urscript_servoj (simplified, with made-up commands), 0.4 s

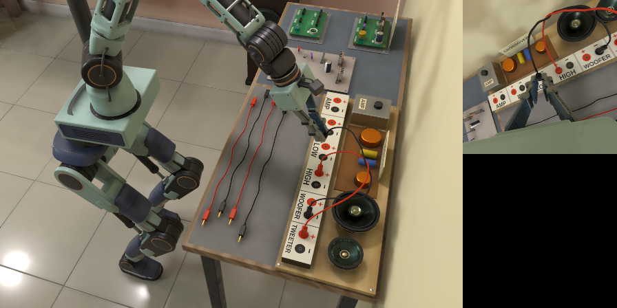R joints -24 24 -41 102 37 36 -20, 628 -74 985, 48 0 -87, -25 -96 -14, 11. Torso joints 276. Base. Camera 630 -831 1801, -19 61 -77, 97 24 -5
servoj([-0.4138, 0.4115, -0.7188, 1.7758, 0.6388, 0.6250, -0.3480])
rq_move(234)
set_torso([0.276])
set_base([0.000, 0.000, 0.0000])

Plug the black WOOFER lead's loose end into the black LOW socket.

servoj([-0.1953, 0.3642, -0.3871, 1.9842, 0.8872, 0.2097, -0.8430])
rq_move(255)
